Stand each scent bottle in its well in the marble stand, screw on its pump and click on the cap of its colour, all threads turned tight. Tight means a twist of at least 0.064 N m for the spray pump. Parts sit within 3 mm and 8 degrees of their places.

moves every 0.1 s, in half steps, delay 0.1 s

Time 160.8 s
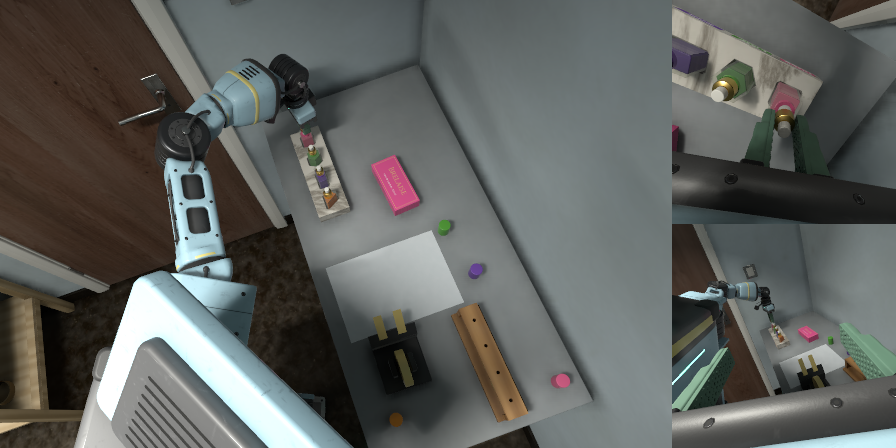C568 R498680209495506600600502505110e469738119 L449767429501600501449500586020e404687370

L500510500
L500508500
L500500500
hold
hold
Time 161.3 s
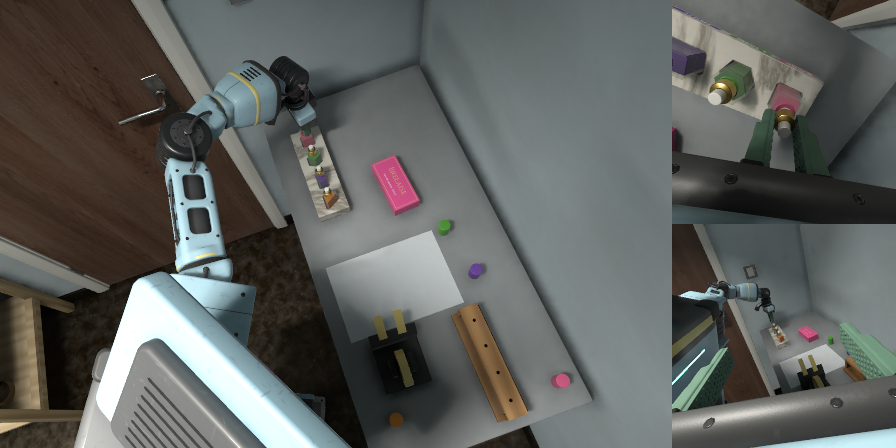C568 R498680209495506600600502505110e469738119 L449768429501600501449500586020e405687370

hold
hold
hold
L500500500500504500500
L500502500500530500500
L500502500499562498500
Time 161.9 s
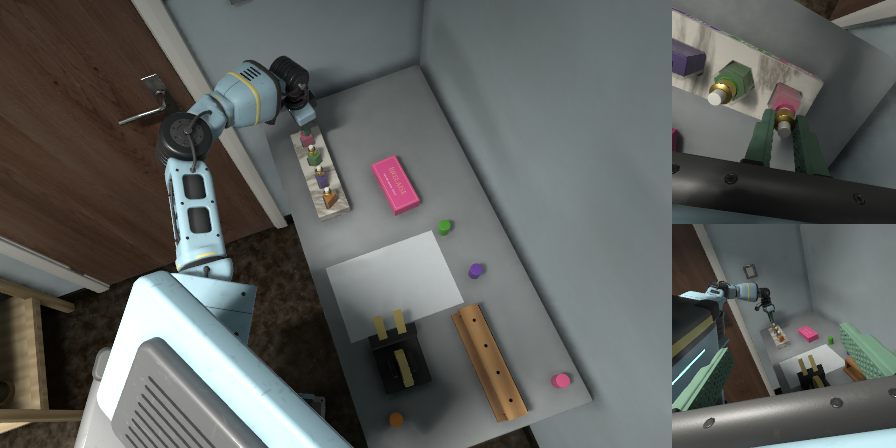C568 R498680209495506600600502505110e469738119 L449768429501600501453500588020e405687370

L500502500499576498500
L500502500500578500500
L500502500501580502500
L500502500498580501500
L500502500498580501500
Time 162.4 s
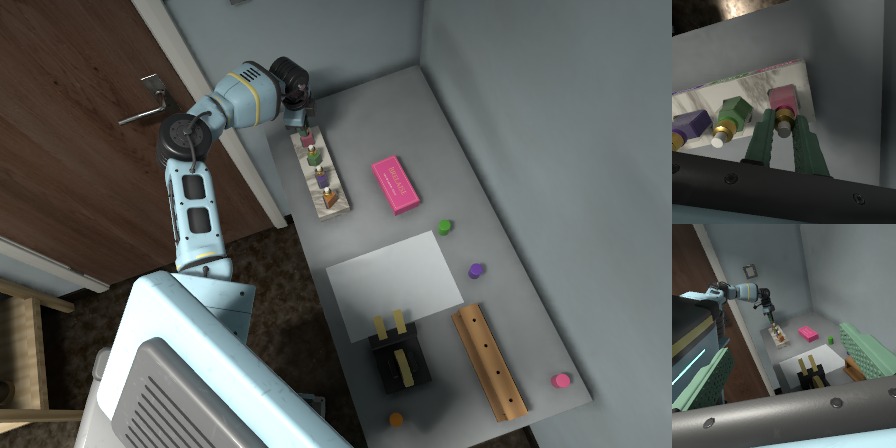C568 R498680209495506600600502505110e469738119 L449769429501600501523499597020e404688370

L500502500500580500500
L500504500500578500500
L500502500500578500500
L500502500500580500500
L500502500498580501500
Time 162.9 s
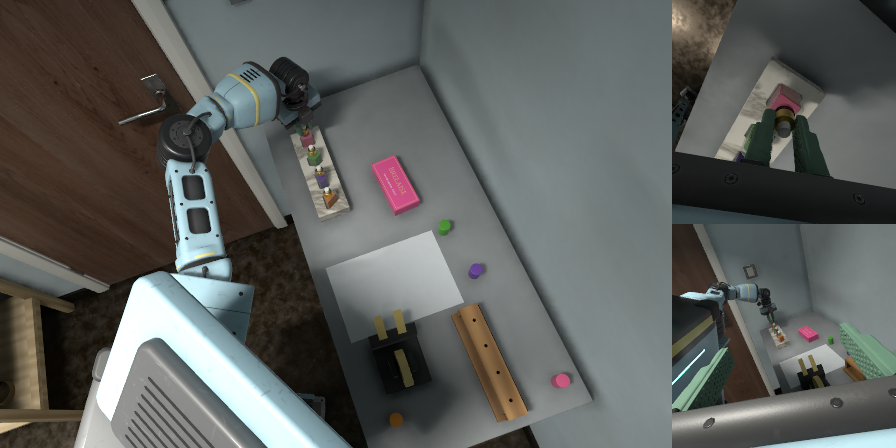C568 R498680209495506600600502505110e469738119 L449769429501600501583498555020e404689370

L500502500498580501500
L501502502500580500500
L500504500500578500500
L500502500500578500500
L503502500500580500500
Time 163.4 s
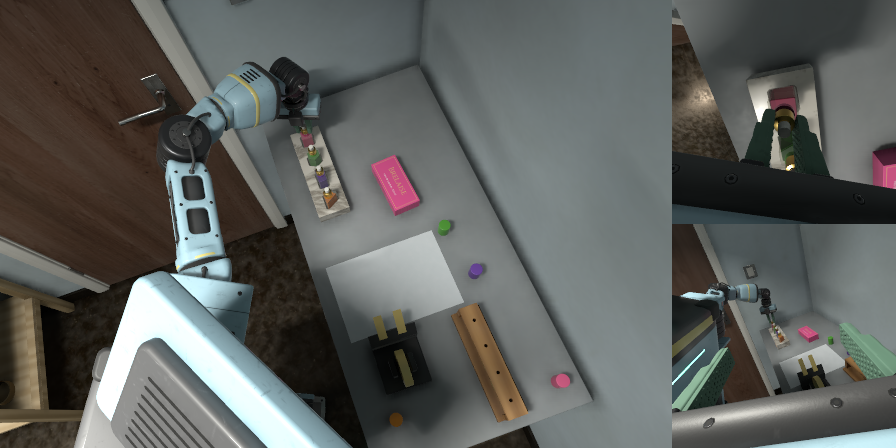C568 R498680209495506600600502505110e469738119 L449769429501600501600499491020e404689370

L503502500500580500500
L503502500500580500500
L501502502500580500500
L501502502499578498500
L503502500499578498500
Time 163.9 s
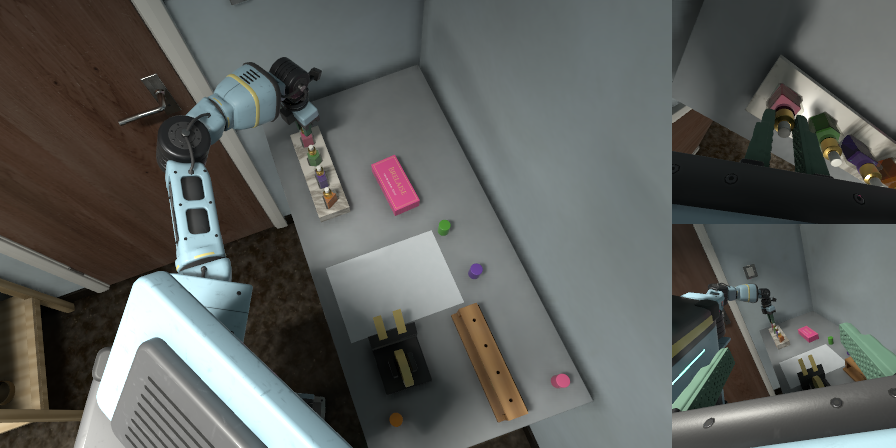C568 R498680209495506600600502505110e469738119 L449769429501600501560500420020e404690370

L503502500500580500500
L502502499500580500500
L502502499500580500500
L500500500500580500500
L500502500498580501500
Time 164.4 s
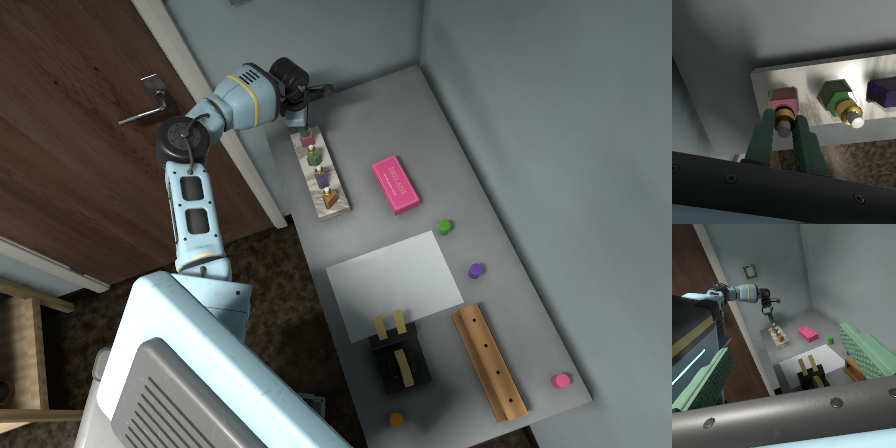C568 R498680209495506600600502505110e469738119 L449769429501600502496502400020e403690370

L501502502498578501500
L503500500499578498500
L502500499499580498500
L500502500500580500500
L500502500500580500500
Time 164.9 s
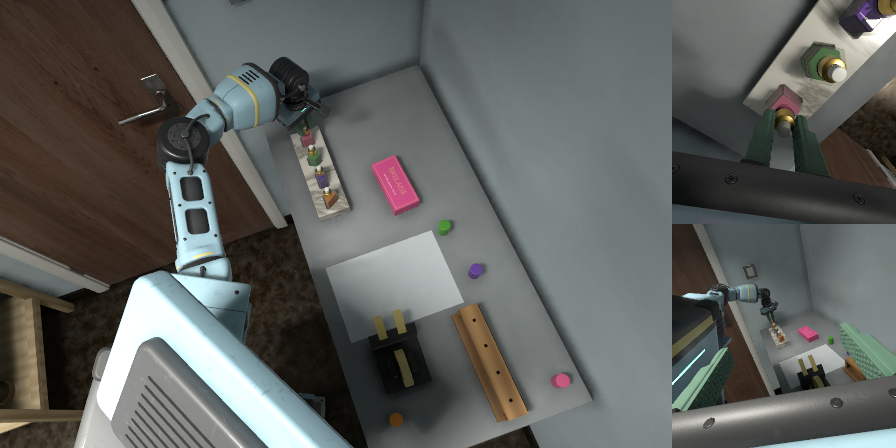C568 R498680209495506600600502505110e469738119 L449769429502600501429502430020e403691370

L500500500500580500500
L501502502500578500500
L501502502500578500500
L501500502500580500500
L501500502500580500500
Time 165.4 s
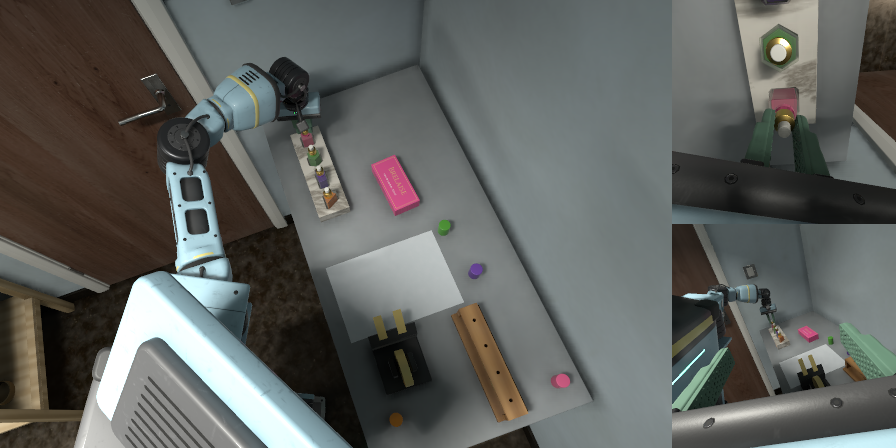C568 R498680209495506600600502505110e469738119 L449769429501600501400501506020e403691370

L501500502499572498500
L500500500499542498500
hold
hold
L500500500500500500510
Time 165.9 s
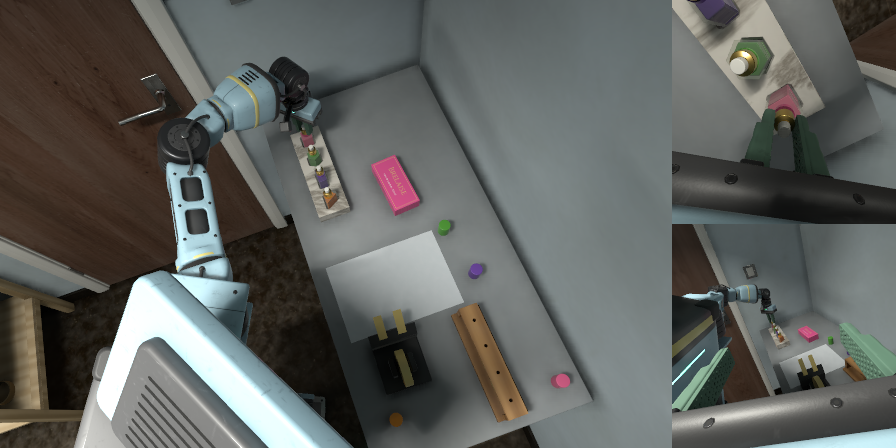C568 R498680209495506600600502505110e469738119 L449769429502600500411502545020e403692370

L500500500500498500509
L500500500500488500500
L500500500502448499500e497500500
L500500500502408499500
L500500500500388500500e503494500
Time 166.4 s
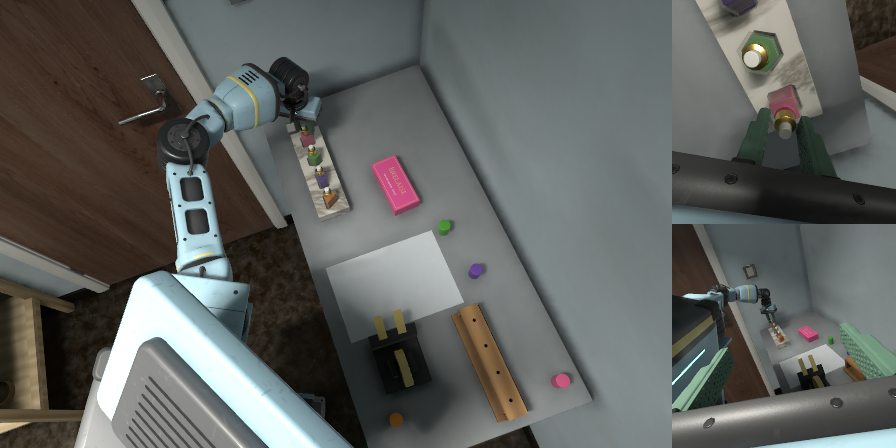C568 R498680209495506600600502505110e469738119 L449769429502600501404502529029e403692370

L500500500500384500500
L500500500500384500500
L500500500500386500500e506490500
L500500500500386500500
L500500500501384502500e504492499
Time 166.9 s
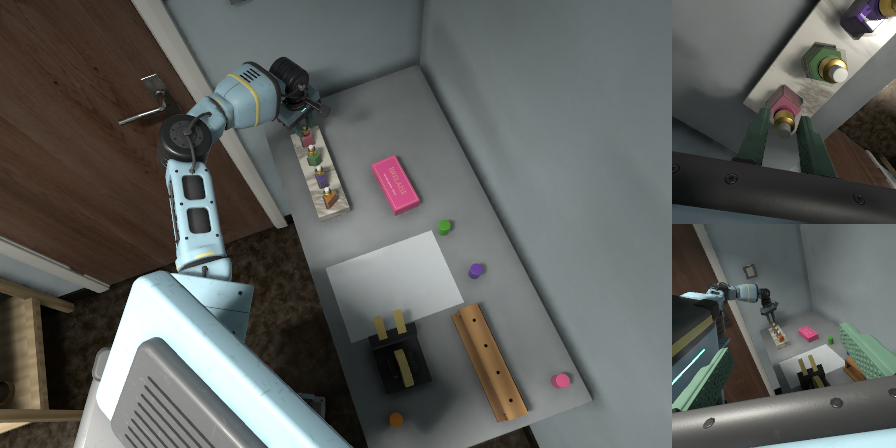C568 R498680209495506600600502505110e469738119 L449769429502600501437502422029e404689370

L500500500503384500500
L500500500502384499500
L499500498502384499500
L500500500500384500500e508490501
L500500500500386500500
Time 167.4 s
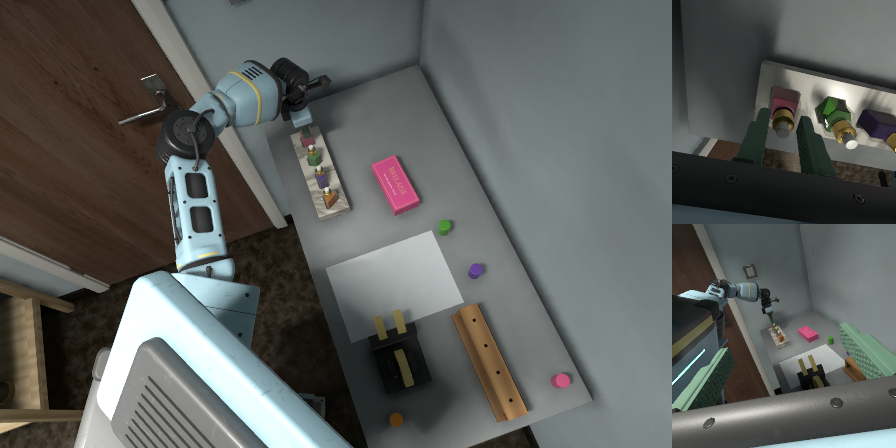C568 R498680209495506600600502505110e469738119 L449769429502600501531501405029e406685370

L500500500500386500500
L499500498500384500500e511488501
L500500500502384499500
L500500500503384500500e507488499
L498498501501384502500
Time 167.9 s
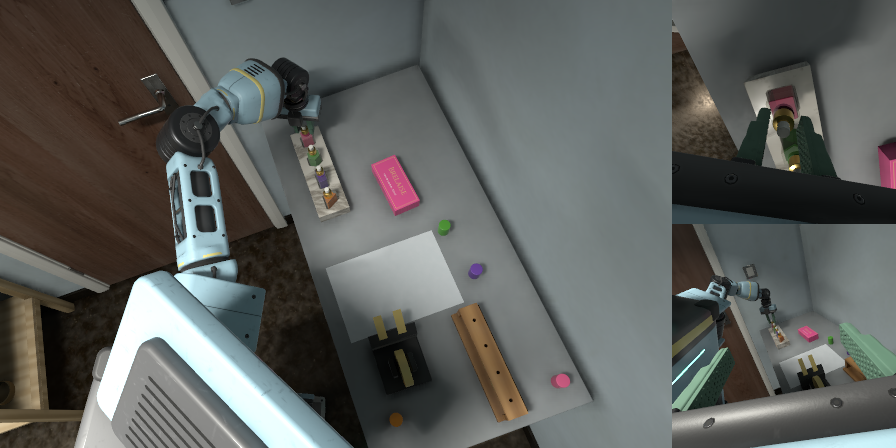C568 R498680209495506600600502505110e469738119 L449769429502600501599498484029e409682370

L499500498500386500500
L500500500500386500500
L500500500500384500500e513490499
L500500500500384500500
L500500500502384499500
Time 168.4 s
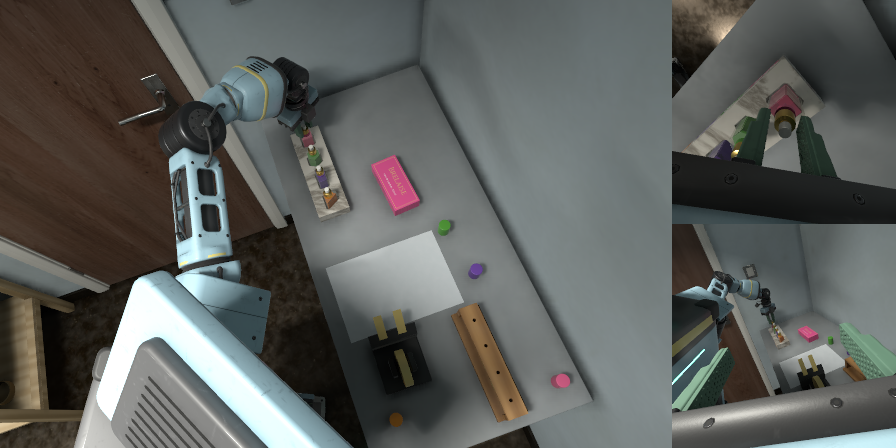C568 R498680209495506600600502505110e469738119 L449769429501600500559499580029e413678370

L500500500500384500500e516486497
L500500500500386500500
L500500500500394500484
L499500498500432500500
L500500500500472500500
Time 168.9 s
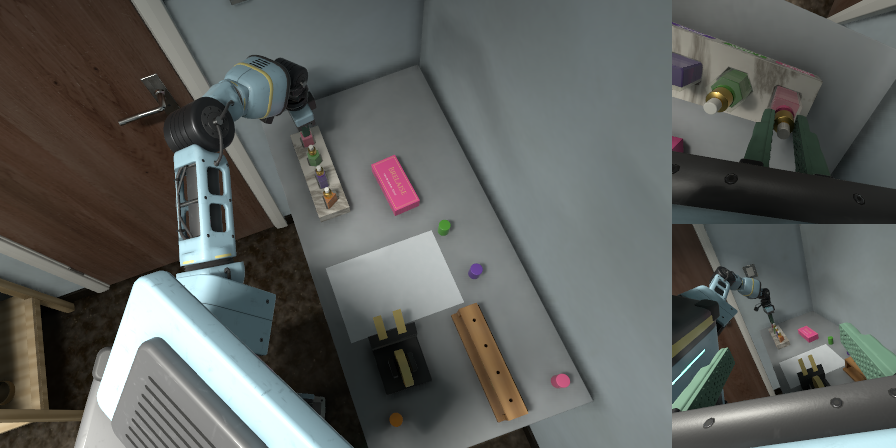C568 R498680209495506600600502505110e469738119 L449769429502600501458500591021e418675370

Le496504501
hold
L500500500500500500490
hold
L502500499500508500500
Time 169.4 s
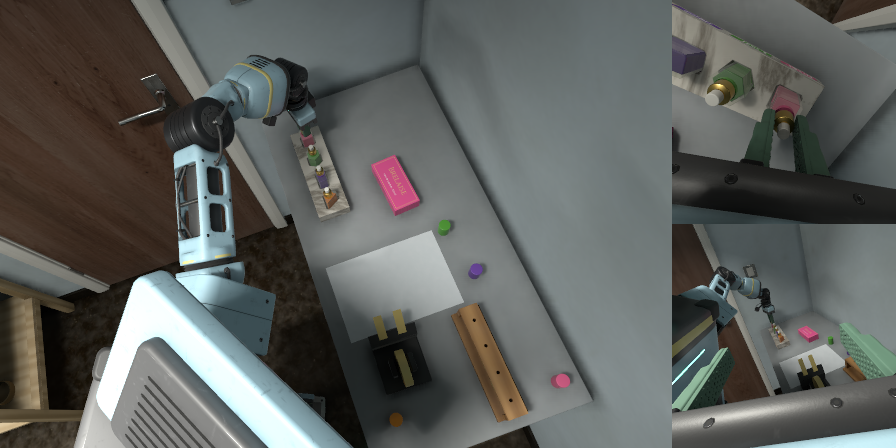C568 R498680209495506600600502505110e469738119 L449769429502600500447501585020e418675370

L500500500500548500500
L500500500500590500500
L500500500500608500500e480514501
L500500500500612500500
L502500499498612501500
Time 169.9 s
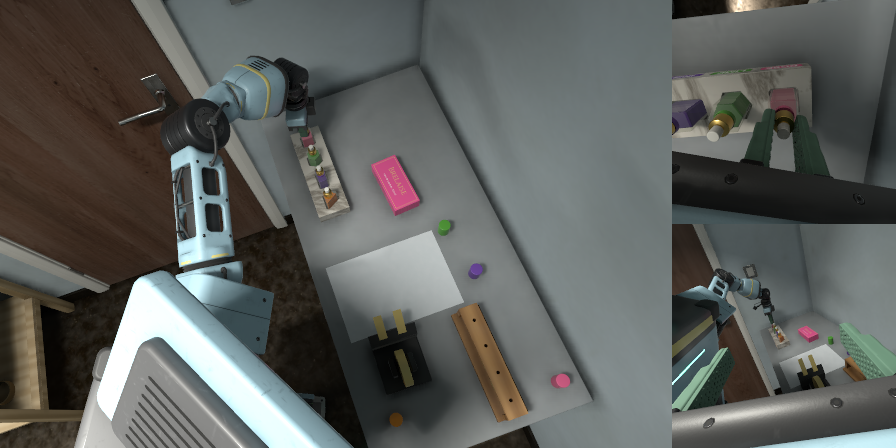C568 R498680209495506600600502505110e469738119 L449769429502600501511499599020e415676370

L502500499498612501500e483516502
L502500499499612498500
L500502500499612498500
L500502500500612500500
L500502500498612501500e487516501
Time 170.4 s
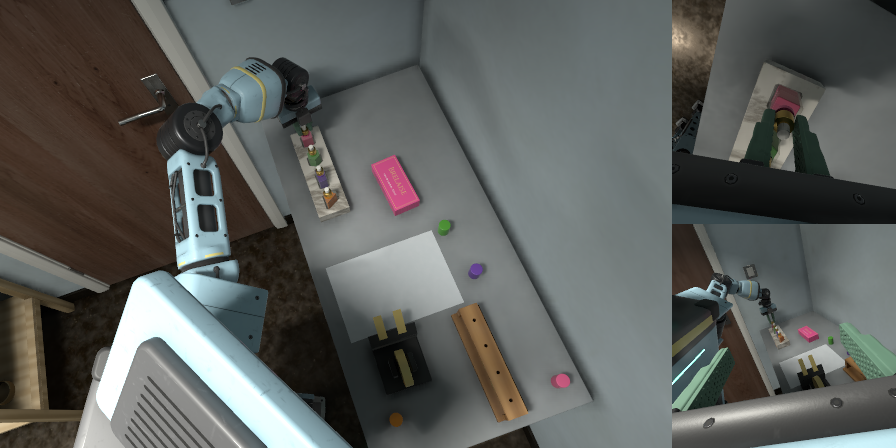C568 R498680209495506600600502505110e469738119 L449769429501600501592498538020e411680370

L500502500498612501500
L500502500499614498500
L500502500499614498500e486516499
L502502499500612500500
L502502499500612500500
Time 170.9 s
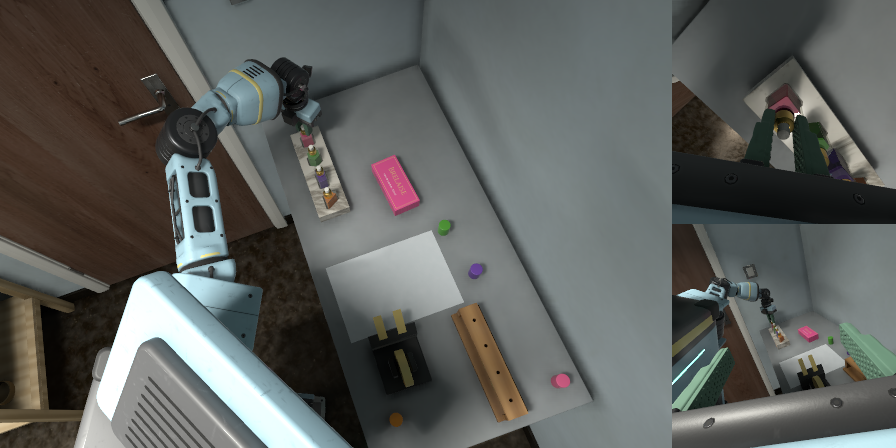C568 R498680209495506600600502505110e469738119 L449769429501600501578500437020e408684371

L500502500497612500500e489516499
L500502500497612500500
L502500499498612501500
L502500499500612500500
L500500500499612498500e490518501
